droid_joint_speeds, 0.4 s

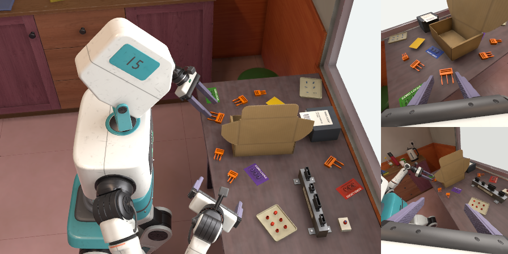R joints 27 51 2 134 -75 87 7, 349 -133 1037, 18 79 -59, 83 -44 -34, 128. L joints -32 27 47 123 -108 75 -39, 355 434 807, 66 -25 -71, -36 -93 0, 68. Torso joints 313. Base. Camera 258 -986 2339, 1 65 -76, 100 -2 -1

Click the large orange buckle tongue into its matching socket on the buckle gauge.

[0.00, 0.00, 0.00, 0.00, 0.00, 0.00, 0.00, 0.00, -0.01, -0.02, 0.00, 0.02, 0.00, 0.00, 0.00, 0.47, 0.000, 0.000, 0.000, 0.000]
